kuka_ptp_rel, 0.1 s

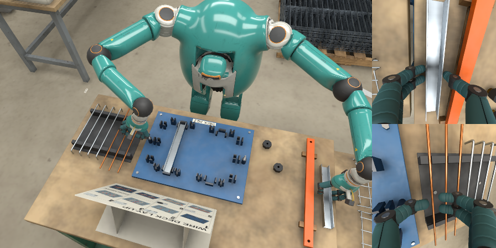R joints 82 59 -74 102 -103 101 -30, 464 -275 66, 0 -36 -93, 0 -93 36, 16, tips 0 -17 129, 12 16 130, -12 16 130. L joints 58 71 -47 53 -86 84 -96, 502 531 16, 1 -17 -99, 4 -98 17, 34, tips 0 26 146, 12 -25 147, -12 -25 147. Torso joints 476. Base. Camera 1001 147 1045, -54 -18 -82, -26 96 -4

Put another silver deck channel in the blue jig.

R: GRIP(15.5)
L: PTP_REL {A1 -0.07, A2 -0.11, A3 -0.03, A4 -0.10, A5 -0.03, A6 -0.12, A7 -0.06}
L: GRIP(14.7)
L: SET_thumb({thumb_x 0.0, thumb_y -6.1, thumb_z -2.6})
L: SET_index({index_x 0.0, index_y 4.3, index_z -1.9})
L: SET_middle({middle_x 0.0, middle_y 4.0, middle_z -1.9})
